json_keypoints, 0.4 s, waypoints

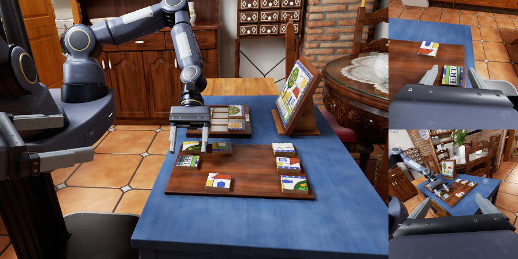R 323 -417 242, 64 74 -23, 73 -67 -14, 110. L 455 -106 56, -1 -77 -64, -100 1 0, 74. Base. Camera 577 -806 435, -13 90 -41, 99 12 -5
{"right": {"points": [246.6, -504.9, 269.6, 275.7, -372.9, 250.8, 370.3, -460.3, 232.9]}, "left": {"points": [456.1, -14.3, 133.3, 408.4, -105.6, 55.8, 502.3, -106.6, 56.2]}, "base": [0.0, 0.0, 0.000]}

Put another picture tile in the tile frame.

{"right": {"points": [246.6, -504.9, 269.6, 275.7, -372.9, 250.7, 370.3, -460.3, 233.0]}, "left": {"points": [456.8, -14.4, 110.2, 407.4, -104.8, 32.7, 501.3, -107.5, 33.0]}, "base": [0.0, -0.1, 0.000]}
